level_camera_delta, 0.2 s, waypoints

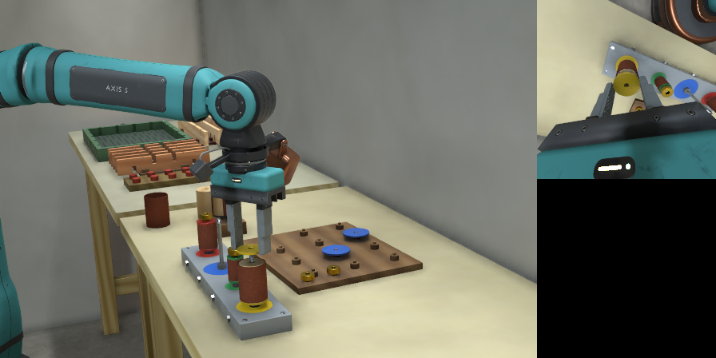R -48 384 1149, 0 100 -1, -80 0 60, 44. Camera 517, -1 24 97, 100 5 0

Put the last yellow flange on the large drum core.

R500501501500500500490
